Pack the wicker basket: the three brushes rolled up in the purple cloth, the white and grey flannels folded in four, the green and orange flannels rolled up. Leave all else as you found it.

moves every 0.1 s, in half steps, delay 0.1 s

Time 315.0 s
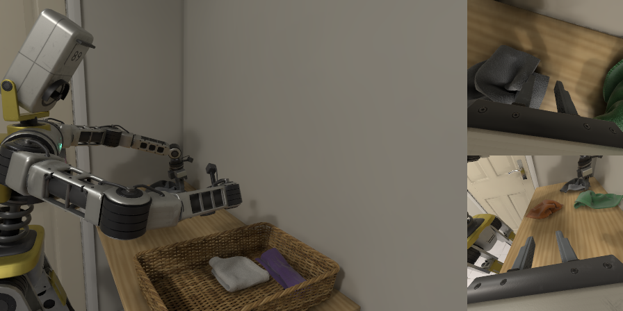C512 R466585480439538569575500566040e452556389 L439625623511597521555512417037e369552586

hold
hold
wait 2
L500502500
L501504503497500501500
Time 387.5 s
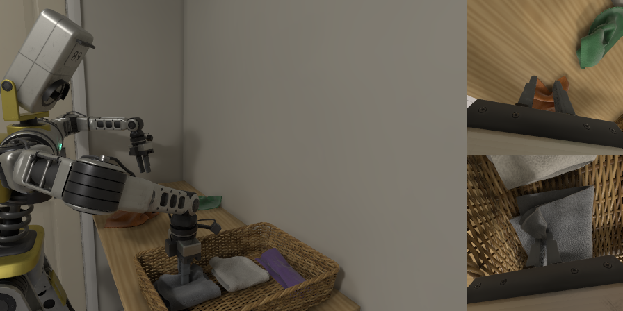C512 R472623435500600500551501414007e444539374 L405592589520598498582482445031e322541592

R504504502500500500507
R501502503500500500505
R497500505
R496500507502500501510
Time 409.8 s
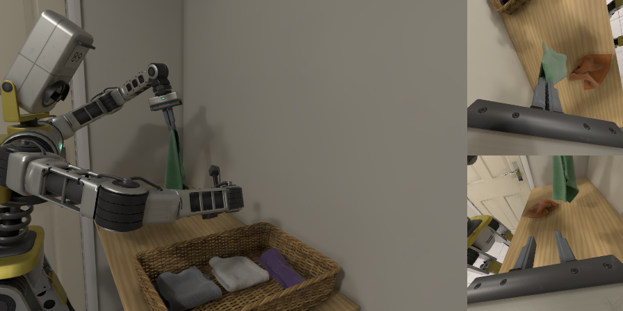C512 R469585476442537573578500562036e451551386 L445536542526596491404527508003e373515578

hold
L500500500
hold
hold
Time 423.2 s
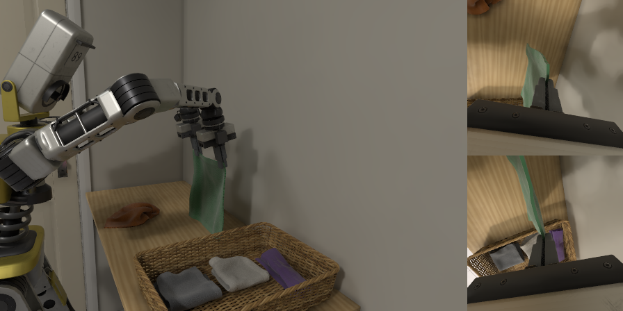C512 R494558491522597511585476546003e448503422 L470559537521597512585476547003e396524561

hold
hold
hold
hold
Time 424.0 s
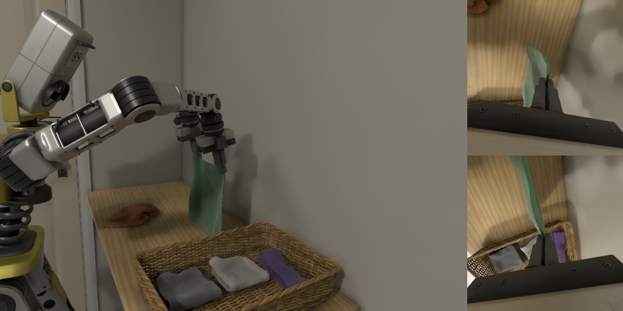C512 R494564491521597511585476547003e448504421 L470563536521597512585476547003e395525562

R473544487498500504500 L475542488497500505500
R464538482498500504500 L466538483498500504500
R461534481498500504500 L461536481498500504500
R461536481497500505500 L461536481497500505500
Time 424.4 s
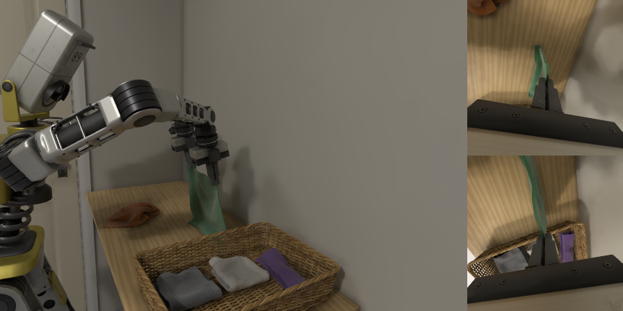C512 R487573488518598510586479547003e450506417 L464572533518598510586479547003e394529565

R462536481 L461538481
R462538481498500504500 L461538481498500504500
R461536481e506514476 L461536481498502504500e490510515
R461538479498500504500 L461538481498502504500
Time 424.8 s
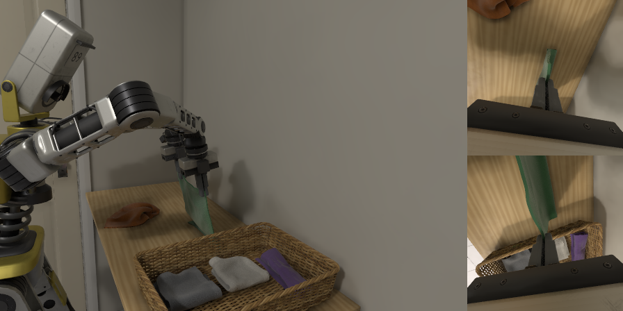C512 R479581483516598509586482547003e450507413 L455580529516598509586482548003e391534569

R461538479 L461538479498500504500
R462536481498500504500 L462536481498500504500
R466532483 L464532482498500504500
R468532484498500504500e505516487 L468530484498500504500
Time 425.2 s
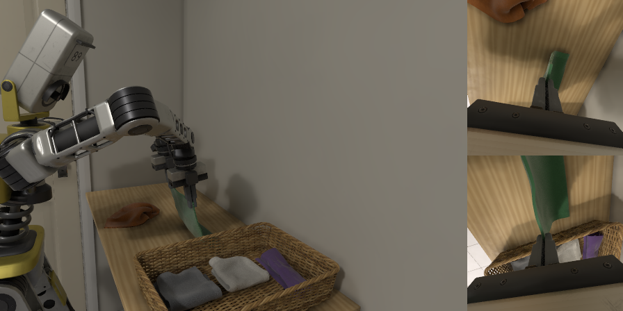C512 R471589479514599507587485547003e451510409 L447588525514599507587484548003e389537572

R469530485e509526484 L470530484497500505500
R469528485498498504500 L470528484
R470528484498500504500 L469526485498500504500
R469528485498500504500 L469528485498500504500
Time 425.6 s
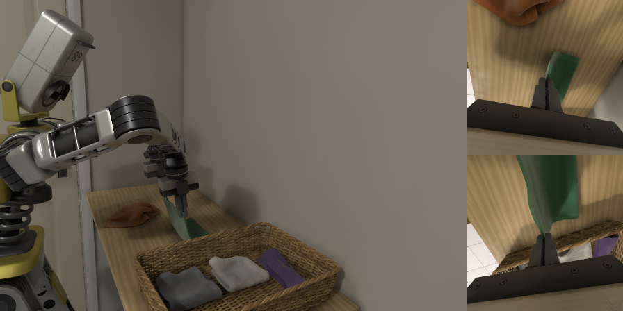C512 R464595476511599506587487548003e452514406 L440595521511599506587487548003e388540573

R469528485498500504500 L469528485498500504500
R468528483498500504500e505518491 L469528485498500504500
R467528482498500504500e508528486 L467528482497500505500
R464528482497500505500e507526488 L463528480
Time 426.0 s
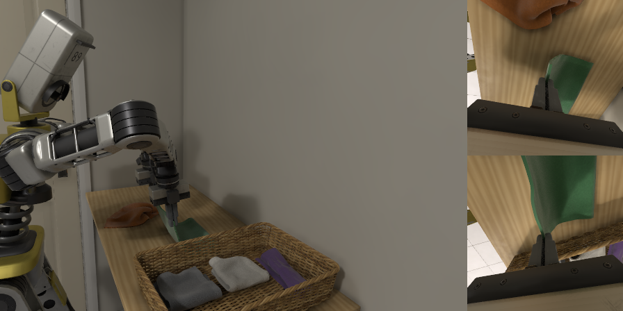C512 R457602472509599505587489548003e453516404 L433601518509599504587490549003e387543574

R462530481497500505500e504516493 L462530481497502505500
R462528481498500504500 L462530481
R462528481498500504500 L462528481497500505500e501508498
R464528482497500505500 L464526482e502506496
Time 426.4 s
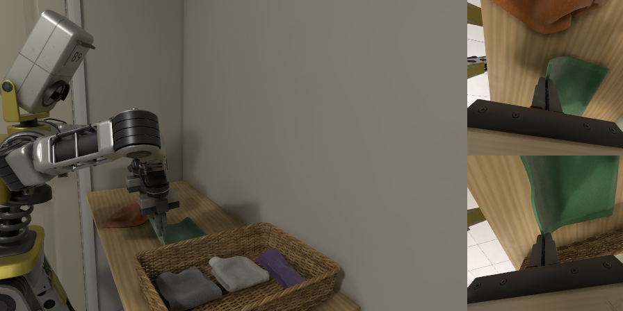C512 R449608468506600504587493548003e454520402 L425607513506600503587493548003e387547575

R479516488e505516496 L479514488498500504500e499508497
hold
R500502500
hold
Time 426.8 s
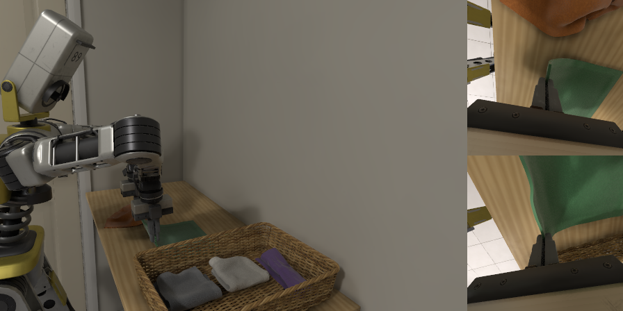C512 R445611466505600503588495548003e454523401 L421610511504600502587496548003e387548575

hold
hold
R504510502496498507500 L504512505497500505500
R509522505493500512500 L510524508494500511500
R512526507492500514500 L511530509492500514500
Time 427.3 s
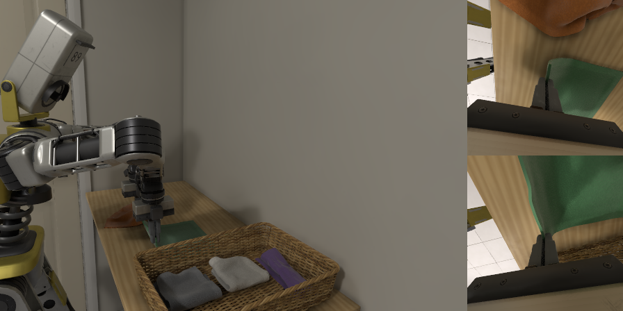C512 R446612466501600501587498548003e455524402 L422612512502600500587498548003e386549575

R512524507491500516500 L512526507492502514500
R516520509489500519500 L514520508490502518500
R519516511487500523500 L519516511487500523500
R524514511486500526500 L523514513486500526500
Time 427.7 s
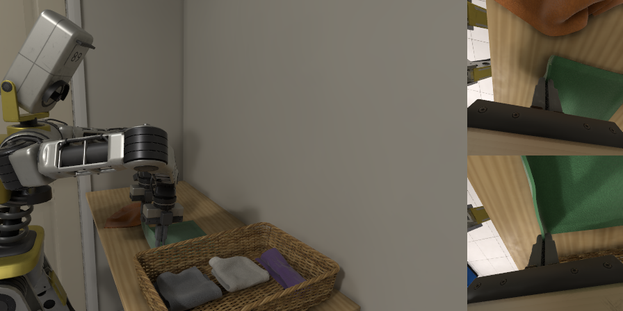C512 R449617468488599493587514548003e457528407 L425617514489599494587513547003e387553574

R524514511486500526500 L522514510486500526500
R521514512486500525500 L522514510486500525500
R519516511487500523500 L519514511489500524500
R519516511488500521500 L519514511490500522500
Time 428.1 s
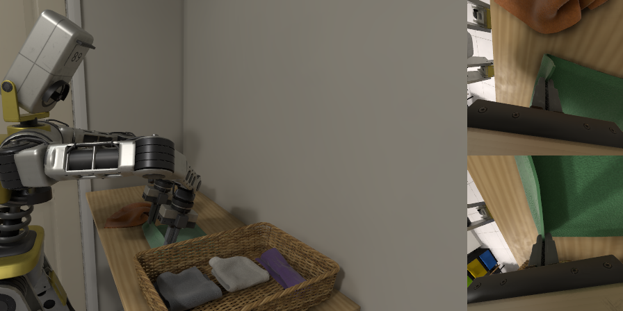C512 R454620471469594483582535545003e459535416 L430620516470594483582534545003e390557570

R520514509488500521500 L520514509488500521500
R517512507490500518500 L518514510490500518500
R512512507493500512500 L514512508493500512500
R511510506495500509500 L511510506495500509500
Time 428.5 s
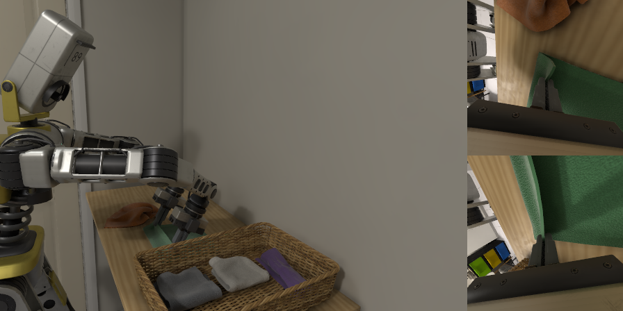C512 R458623473456587476576550542003e459542425 L434623518457587476576549542003e394561564

R511508506495500509515 L509508505495500509515
R507504504 L505506503
L502502501
hold
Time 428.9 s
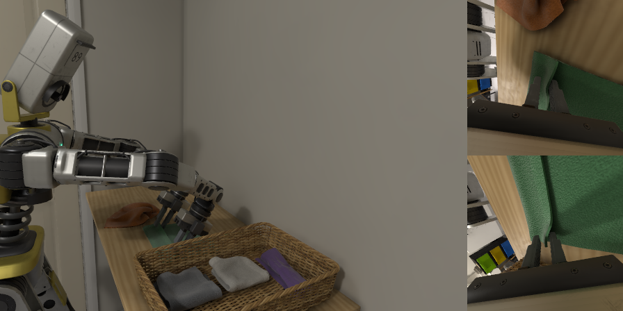C512 R459625474452584474573555540018e458546430 L435625519453584474574554540018e396563560

hold
L502500501
L502498501500500500503
R507496504501500498503 L508496502501500498500
R514494508 L515494506502500496500
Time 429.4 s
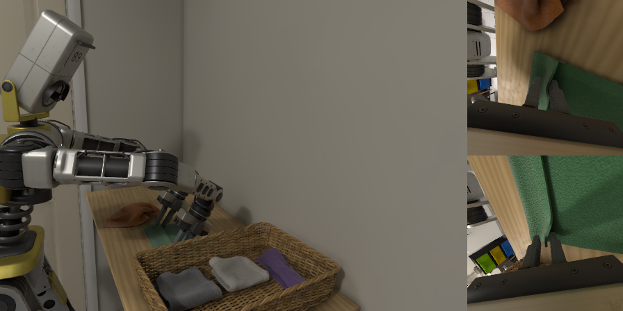C512 R459625474452584474573554540018e458546430 L436624519453584474574554540018e396562560

R518494510502500496500 L518494510502500496500
R517494507503500495500 L516494509502500496500
R517494507 L516494509502500496500
R517494507503500495519 L517492507503500495519
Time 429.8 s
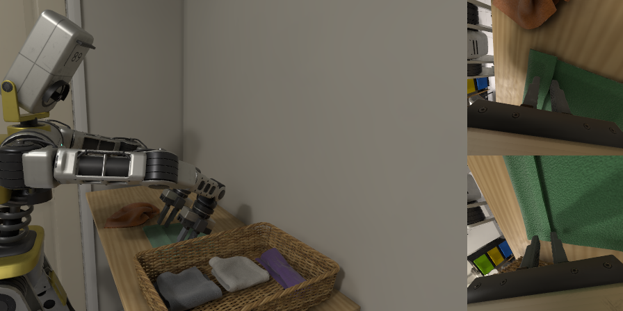C512 R463623475455585475575552541021e458546431 L439623521455586475575552541021e397561559

R511490506506500489500 L513488505506500489500
R507482504510500482500 L505484503510500482500e491474525
R504480502511500481500e503460470 L503480504512500479500
R502482501511500481540 L502482501512500479540
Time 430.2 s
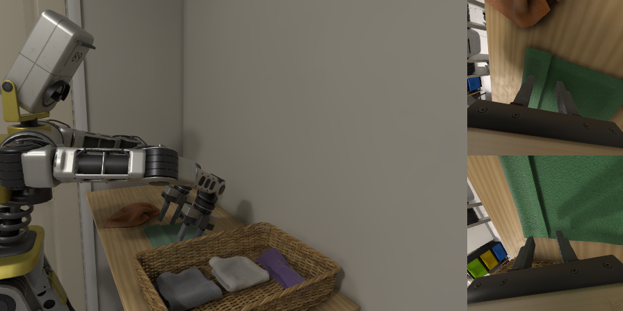C512 R465621477461590479579544543040e458542428 L442621522462590479579543543040e397558561

R491490504512500479540 L496490495511500481540
R477496504512500479522 L486498488511500481523
R470500504511500481500 L481500485511500481500
R471500507511500481500 L481502485509500480500
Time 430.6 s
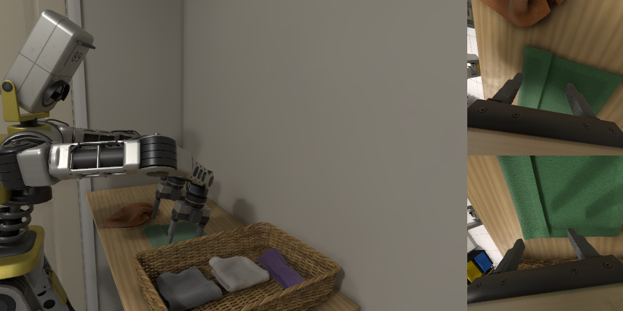C512 R463619477476596487584527547091e459535422 L440618521476596487585527546091e393554567

R471502507511500481500 L480502487509500480500
R469502506511500481500 L480502487511500481500
R470500504511500481500 L481500485511500481500
R472500505511500481500 L483500486511500481500
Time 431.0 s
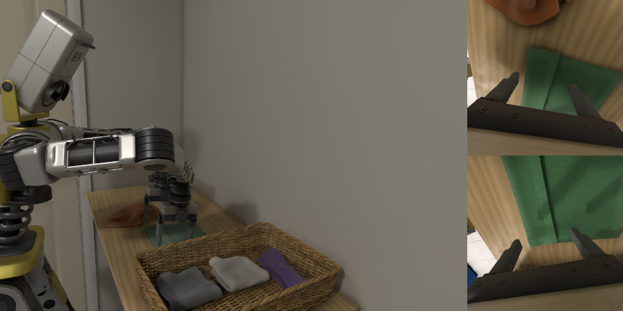C512 R457619479491599495587510548092e458530418 L436619518491600495587510547093e390553571

R482500504
R495500502502500496500 L496500498502500496500
hold
hold
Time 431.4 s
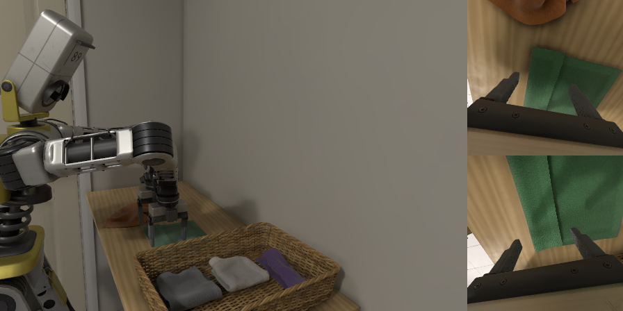C512 R453619479500600500588500548092e457528417 L434619516501600500588499548093e389552572

R500514500499500502486 L500516500499500502485
R502530501 L501532498
R502536501 L501538498
R503532499 L502532501502498501500
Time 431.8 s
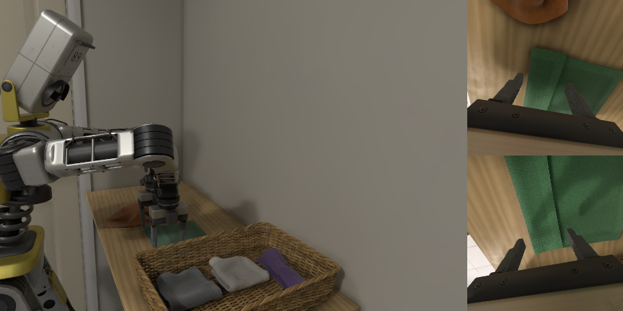C512 R453622479499600500588501548078e458530418 L434622516500600500588500548078e389554571

R500524500 L500524500
R502516501 L500514500500500500500
R502510501e502514496 L500510500
R500508500500502500493e502518492 L499510502500500500494
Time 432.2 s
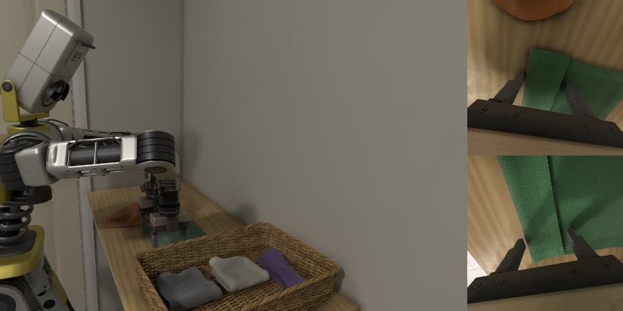C512 R453627479499600500588501548078e458533419 L434627516500600500588500548078e390557570

R497506496e501510494 L498506499
R495502497500500500494e501506494 L495502497500500500493
R492500498e500498496 L493500496
R495500497500500500490e500500496 L495500497500500500491
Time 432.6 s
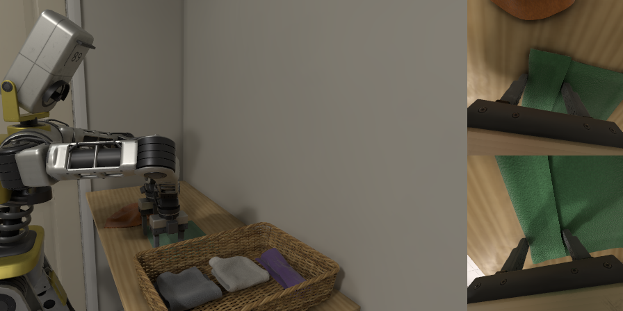C512 R453629479499600500588501548065e459536418 L433629516500600500588500548065e389557570

R495500497500500500490e500500496 L495500497
R495500497500500500497e500500496 L495500497500500500496
R493500496e499496502 L492500498
R492498498500500500493 L492500498500500500493e498496504
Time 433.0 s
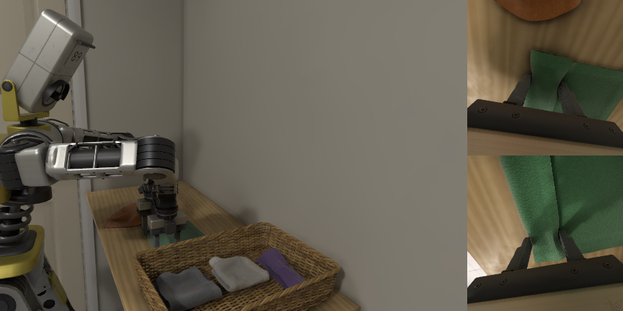C512 R452629478499600500588501548052e459536418 L432629515500600500588500548052e389557570

R494500499 L495500497e503492499
R495500497 L495500497
hold
L498500499
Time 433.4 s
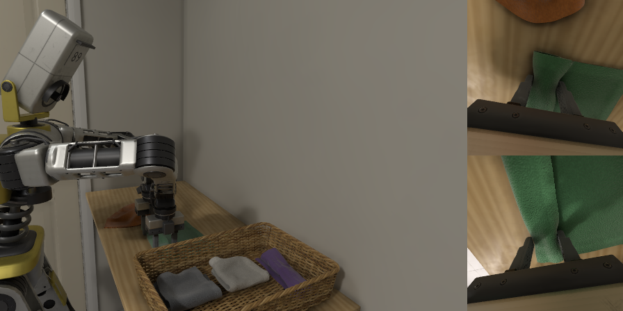C512 R450628478499600500588501548045e459535418 L431629514500600500588500548045e389556571

hold
R500500500500500500503 L500500500499500502503
L500500500
hold
R500500500500500500497 L500500500500500500497
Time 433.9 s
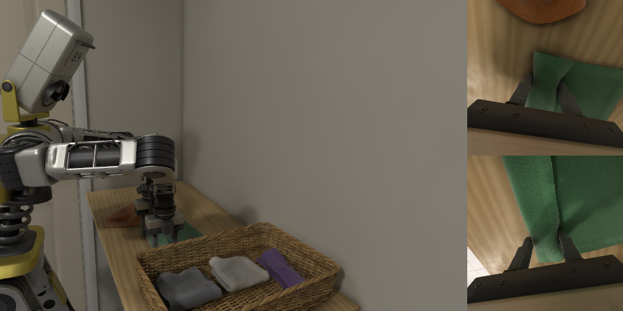C512 R450628478499600500588501548048e459535417 L431629514499600500588501548048e389556571

L500500500500500500506
L504500502501500498500
L506500501499500497514
L508500502
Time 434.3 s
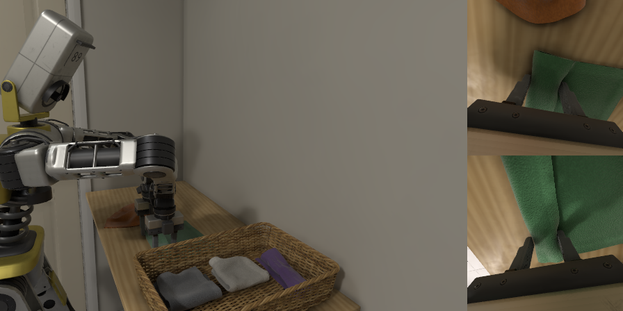C512 R450628478499600500588501548045e459535417 L431629515500600500588500548054e389556571

L507500504500500500507
L507500504
R500500500500500500503 L507500504500502500508
L509500505
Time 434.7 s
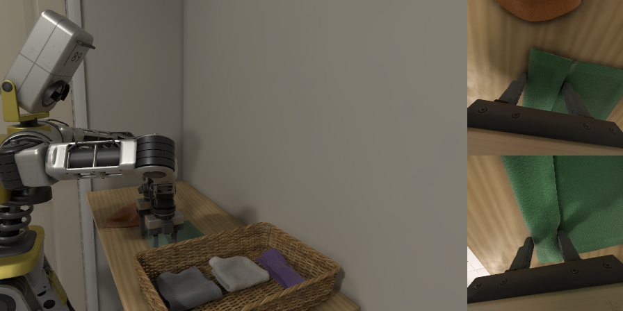C512 R450628478499600500588501548045e459535417 L432629515500600500588500548068e389556571

L507500504
R500500500500500500497 L504498502
hold
L500498500
